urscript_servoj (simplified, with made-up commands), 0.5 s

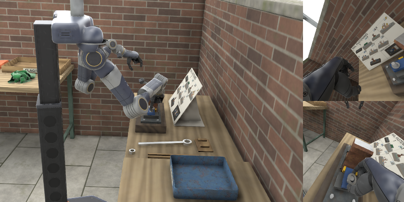R joints 2 41 -56 71 54 -61 -16, 450 132 131, -17 10 -98, 42 91 1, 20, tips 14 22 125, 15 70 125, 6 43 69, -10 41 61, -22 40 55. L joints 87 18 -40 119 39 -78 -35, 421 440 292, 34 23 -91, -94 4 -34, 31, tips 15 -15 124, 15 -78 125, 6 -44 74, -10 -40 66, -21 -39 59. Torso joints 681. Base. Camera -33 -1515 820, 26 90 -36, 96 -26 5
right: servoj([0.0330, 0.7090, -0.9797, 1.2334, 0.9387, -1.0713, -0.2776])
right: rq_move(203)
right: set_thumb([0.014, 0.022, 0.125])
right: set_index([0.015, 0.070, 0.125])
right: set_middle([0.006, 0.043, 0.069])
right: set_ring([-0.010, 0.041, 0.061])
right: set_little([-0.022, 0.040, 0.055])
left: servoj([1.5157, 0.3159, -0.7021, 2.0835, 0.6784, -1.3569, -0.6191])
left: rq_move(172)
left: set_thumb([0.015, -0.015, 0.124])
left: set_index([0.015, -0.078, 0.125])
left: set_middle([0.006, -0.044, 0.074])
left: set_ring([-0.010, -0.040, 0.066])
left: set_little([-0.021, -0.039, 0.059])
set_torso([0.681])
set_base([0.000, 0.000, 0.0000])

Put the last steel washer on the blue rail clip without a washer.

right: servoj([0.0425, 0.6732, -1.0759, 1.3269, 0.7013, -1.0182, -0.1766])
right: rq_move(243)
right: set_thumb([0.014, 0.027, 0.124])
right: set_index([0.016, 0.064, 0.124])
right: set_middle([0.006, 0.043, 0.068])
right: set_little([-0.021, 0.040, 0.055])
left: servoj([1.5159, 0.3126, -0.7030, 2.0826, 0.6767, -1.3545, -0.6217])
left: set_index([0.015, -0.079, 0.125])
left: set_ring([-0.010, -0.040, 0.065])
set_torso([0.682])
set_base([0.000, 0.000, -0.0003])
